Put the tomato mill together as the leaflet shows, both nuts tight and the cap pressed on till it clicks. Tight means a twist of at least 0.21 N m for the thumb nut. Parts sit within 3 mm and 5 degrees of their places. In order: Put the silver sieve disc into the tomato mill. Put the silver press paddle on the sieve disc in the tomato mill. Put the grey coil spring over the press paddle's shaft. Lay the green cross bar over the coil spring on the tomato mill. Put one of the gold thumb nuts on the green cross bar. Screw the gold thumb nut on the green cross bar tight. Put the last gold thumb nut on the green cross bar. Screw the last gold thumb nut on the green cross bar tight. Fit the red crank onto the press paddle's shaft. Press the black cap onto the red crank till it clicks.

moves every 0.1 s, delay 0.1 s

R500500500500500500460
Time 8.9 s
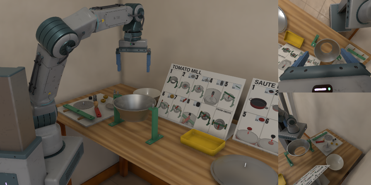C522 R490587518500600500401500511110e435541449

R496503506500500500460
R489509514500500500460
R480516526500501500466
R472522535500502500500
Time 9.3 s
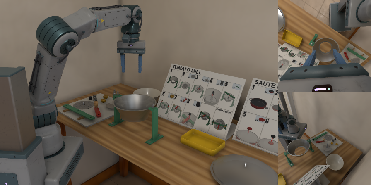C522 R487590522500600500401500512044e435540450

R467526541500503500500
R465528544500503500500
R465528545500504500500e497490529
R465528546501504500500
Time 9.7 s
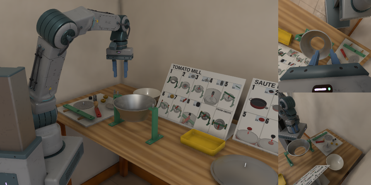C522 R471603541501600499401501517036e433535463

R464528546501504500500
R464528545501504500500
R465528545501504500500
R466527544501504500500e509500539
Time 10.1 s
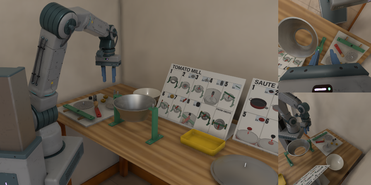C522 R458613558501600500402501522036e430531476

R466528544500503500500e524508536
R467529544500503500500e526511539
R466529544501504500500
R465529545501504500500
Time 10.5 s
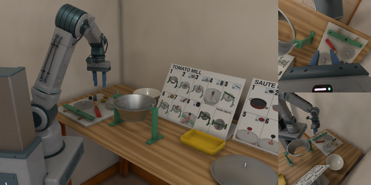C522 R443625576501600499404501527036e437533493

R465531545500504500500
R465532546500504500500
R465533545501504500500
R466534543501504500500
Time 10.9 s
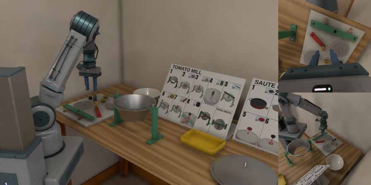C522 R426640597500600499406500534036e444544520

R469534540501504500500
R473532535501503500500
R480528526e503527534
R489521516e505521522
